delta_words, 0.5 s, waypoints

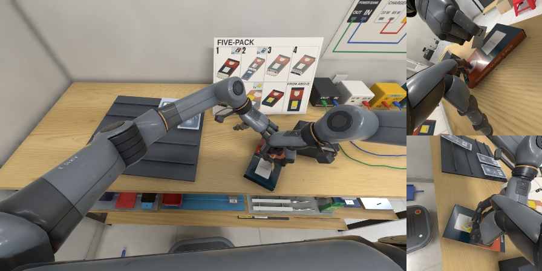R 224 463 246, 3 98 -22, -72 17 67, 0, tips 17 44 107, 25 55 108, 6 45 63, -14 43 56. L 195 506 384, 16 97 16, -85 5 53, 96, tips 17 28 115, 31 -121 114, 6 -121 116, -20 -122 112. Base. Head -4 53. Camera 534, 0 80 61, 100 0 0

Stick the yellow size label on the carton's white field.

R left 24 down 21 away 3 tipaway 0t502506496i500493496m500500500r500500500 L left 1 down 4 away 1 tipaway 1 tipleft 1t500500500i499505503m500500500r500500500 B500500500
